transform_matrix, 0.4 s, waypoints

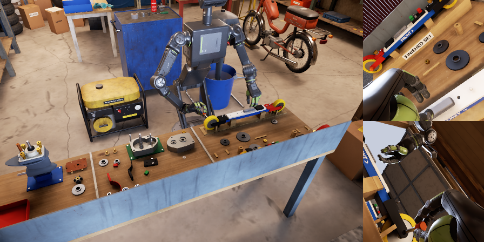R 425 -184 58, 100 0 0, 0 49 87, 8, tips 16 35 124, 24 56 125, 6 60 126, -10 43 56, -22 42 51. L 532 92 137, 1 2 -100, -100 1 -1, 19, tips 16 -32 123, 23 -66 125, 6 -66 124, -10 -41 65, -21 -39 59. Base. Camera 1602 -834 1089, -71 30 -64, 37 93 1
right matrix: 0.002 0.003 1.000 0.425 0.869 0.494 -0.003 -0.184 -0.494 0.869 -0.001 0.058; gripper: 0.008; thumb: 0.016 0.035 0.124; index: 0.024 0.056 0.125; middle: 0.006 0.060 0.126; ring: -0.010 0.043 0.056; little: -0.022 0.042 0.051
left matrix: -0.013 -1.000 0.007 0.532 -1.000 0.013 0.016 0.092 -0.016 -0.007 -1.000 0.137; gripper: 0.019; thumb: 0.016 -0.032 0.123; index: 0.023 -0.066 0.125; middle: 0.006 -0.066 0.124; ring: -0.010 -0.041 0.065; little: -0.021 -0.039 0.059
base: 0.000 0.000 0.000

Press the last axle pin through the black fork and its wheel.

right matrix: 0.001 0.003 1.000 0.425 0.869 0.494 -0.003 -0.183 -0.494 0.869 -0.002 0.058; gripper: 0.000; thumb: 0.015 0.054 0.117; index: 0.022 0.048 0.122; middle: 0.006 0.046 0.120; ring: -0.010 0.044 0.055; little: -0.021 0.042 0.051
left matrix: -0.015 -1.000 -0.001 0.531 -1.000 0.015 0.009 0.092 -0.009 0.001 -1.000 0.136; gripper: 0.025; thumb: 0.015 -0.027 0.125; index: 0.023 -0.067 0.126; middle: 0.006 -0.067 0.125; ring: -0.010 -0.040 0.066
base: 0.000 0.001 0.000
